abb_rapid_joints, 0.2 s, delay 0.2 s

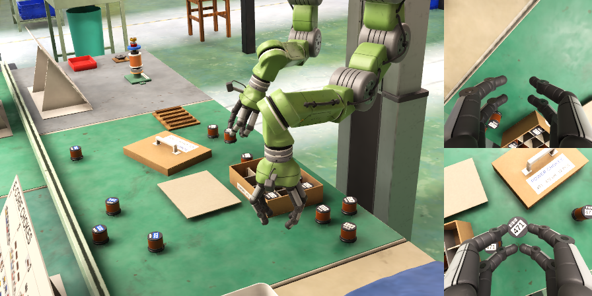R joints -39 -52 41 115 124 108 -69, 318 -122 91, 41 -14 -90, -32 -95 0, 30, tips 18 -23 146, 18 23 147, -18 9 142, -18 -8 142. L joints 23 -15 64 56 132 131 -116, 456 360 97, 0 0 -100, 71 -71 0, 37, tips 18 26 147, 18 -27 147, -18 -26 147, -18 26 146. Torso joints 769. Base. Camera 999 1290 779, -37 -83 -43, -90 43 -5
T_ROB_R: MoveAbsJ [-39.4,-52.2,40.7,115.2,123.6,108.4,-69.2], vmax, fine, tool0;
T_ROB_R: g_MoveTo 29.7;
T_ROB_R: Set_thumb [18.4,-22.7,146.3];
T_ROB_R: Set_index [18.4,23.1,146.5];
T_ROB_R: Set_middle [-18.4,9.3,142.3];
T_ROB_R: Set_ring [-18.4,-8.2,141.9];
T_ROB_L: MoveAbsJ [23.4,-15.4,63.9,55.6,132.2,131.4,-116.4], vmax, fine, tool0;
T_ROB_L: g_MoveTo 36.7;
T_ROB_L: Set_thumb [18.0,26.2,147.0];
T_ROB_L: Set_index [18.4,-26.6,146.9];
T_ROB_L: Set_middle [-18.4,-25.9,146.5];
T_ROB_L: Set_ring [-18.4,25.8,146.3];
Set_torso [769.3];
Set_base [0.0,0.0,0.0];

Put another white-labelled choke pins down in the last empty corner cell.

T_ROB_R: MoveAbsJ [-55.4,-28.0,50.3,85.9,100.0,138.2,-57.4], vmax, fine, tool0;
T_ROB_R: g_MoveTo 15.3;
T_ROB_R: Set_thumb [18.4,-11.7,143.3];
T_ROB_R: Set_index [18.4,8.6,142.2];
T_ROB_R: Set_middle [-18.4,9.0,142.2];
T_ROB_R: Set_ring [-18.4,-7.9,141.7];
T_ROB_L: MoveAbsJ [23.5,-15.5,63.9,55.7,132.2,131.4,-116.4], vmax, fine, tool0;
T_ROB_L: Set_index [18.4,-26.4,146.9];
T_ROB_L: Set_middle [-18.4,-26.0,146.5];
T_ROB_L: Set_ring [-18.4,25.1,146.2];
